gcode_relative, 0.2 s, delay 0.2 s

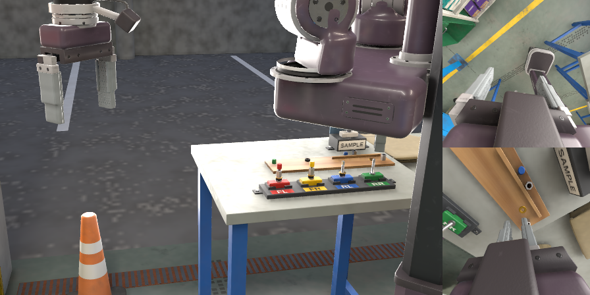R 124 -535 59, 0 1 -100, 32 -95 0, 24. L 323 431 358, 0 0 -100, 0 -100 0, 94. Base. Camera -262 970 562, 50 -80 -33, -85 -53 1

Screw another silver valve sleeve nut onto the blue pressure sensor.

T1 G91 G1 X-2.5 Y-4.2 Z-0.9 A0.5 B-0.1 C1.6 S23.8
